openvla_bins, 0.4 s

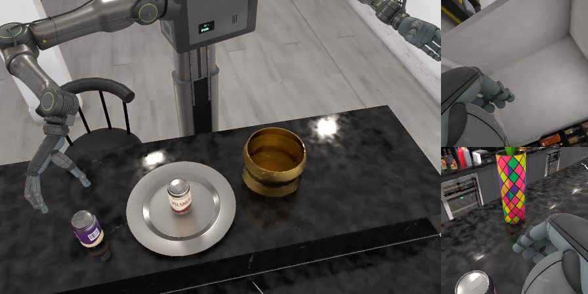R -425 129 980, 39 86 32, -75 50 -43, 106, tips 18 -6 148, 25 117 149, 5 117 149, -15 118 145, -33 116 126. L 698 -346 1205, -26 68 -69, -95 -30 7, 114, tips 18 13 147, 25 -124 148, 5 -124 149, -15 -125 145, -33 -123 122. Camera 2085, 0 -65 -76

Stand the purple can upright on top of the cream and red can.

142 157 139 128 128 128 183 128 136 128 128 121 128 128 119 128 128 120 128 128 121 131 128 128 128 128 128 128 255 128 128 128 128 128 128 128 128 128 128 128 128 128 128 128
